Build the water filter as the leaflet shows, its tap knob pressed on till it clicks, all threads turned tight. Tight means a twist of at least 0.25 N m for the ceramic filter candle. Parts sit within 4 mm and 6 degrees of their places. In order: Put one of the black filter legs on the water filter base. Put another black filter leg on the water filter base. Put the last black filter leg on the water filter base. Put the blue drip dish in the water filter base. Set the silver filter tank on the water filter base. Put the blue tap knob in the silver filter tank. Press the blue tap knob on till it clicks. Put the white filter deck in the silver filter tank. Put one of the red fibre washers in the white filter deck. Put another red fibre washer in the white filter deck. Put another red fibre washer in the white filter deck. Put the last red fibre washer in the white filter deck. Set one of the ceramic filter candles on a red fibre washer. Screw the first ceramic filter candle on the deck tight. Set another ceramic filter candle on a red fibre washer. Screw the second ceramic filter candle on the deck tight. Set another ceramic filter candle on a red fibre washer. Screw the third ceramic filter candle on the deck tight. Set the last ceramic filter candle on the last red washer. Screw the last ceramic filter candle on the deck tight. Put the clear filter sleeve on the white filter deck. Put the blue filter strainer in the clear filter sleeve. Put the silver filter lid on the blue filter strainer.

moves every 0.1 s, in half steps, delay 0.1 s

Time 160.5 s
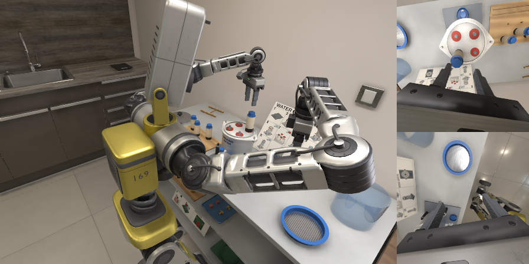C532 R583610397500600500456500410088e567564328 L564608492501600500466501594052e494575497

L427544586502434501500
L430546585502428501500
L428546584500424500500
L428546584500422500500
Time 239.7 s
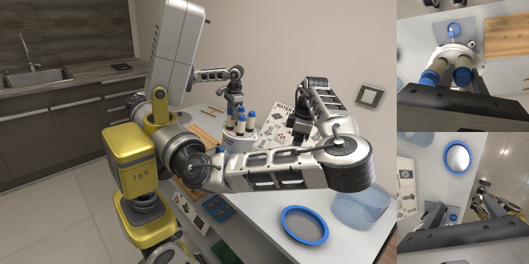C532 R583610397500600500456500410088e567564328 L544627489500600499482501598039e478588513

hold
hold
L501500498498500499511
hold
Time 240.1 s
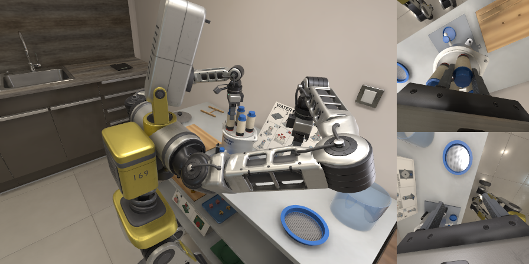C532 R583610397500600500456500410088e567564328 L544627489500600499501501600039e478589513

L500500500
hold
L500500500500490500500
L500500500500450500500e498488499
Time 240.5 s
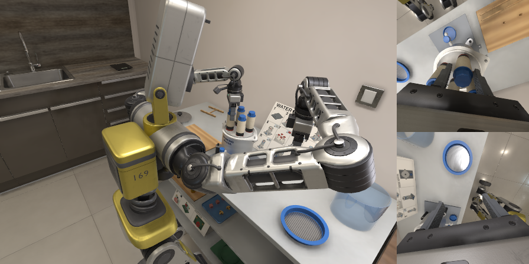C532 R583610397500600500456500410088e567564328 L544627489501600499501501600050e477589513

L500500500500406500500
L500500500500386500500
L500500500499384502500
L501500498499384502500
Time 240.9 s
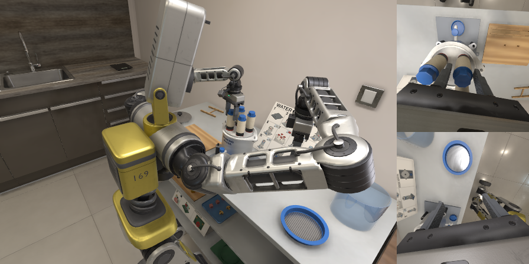C532 R583610397500600500456500410088e567564328 L544628489501600499444501583050e477587513

L501500498500382500500
L500500500500382500500
L501500503500382500500
L502500501500382500500e499484497
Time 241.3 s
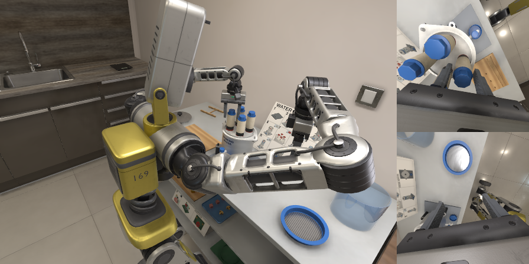C532 R583610397500600500456500410088e567564328 L544627489501600500402501519050e477586513

L501500498500384500500
L500498500499384502500
L499500502500382500500
L499500502500382500500
